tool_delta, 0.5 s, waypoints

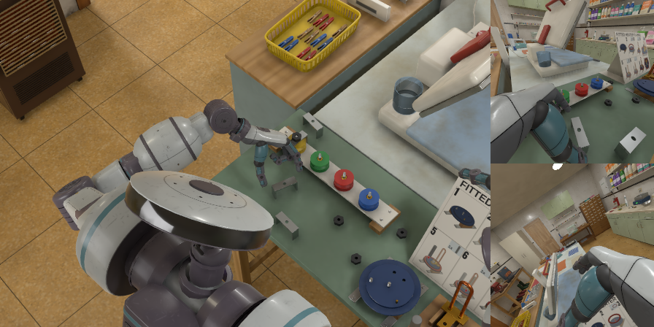R 429 1161 800, -27 47 84, 96 2 29, 119, tips 21 -14 152, 30 130 154, 6 130 155. L -5 1677 1156, 22 85 -49, -91 0 -41, 62, tips 21 -1 154, 21 -114 155, 9 -54 93. Camera 2547, -5 81 58, 100 6 0

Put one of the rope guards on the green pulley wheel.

R500500500t500500500 L500500522500500501494t500496500i500505500m500499500
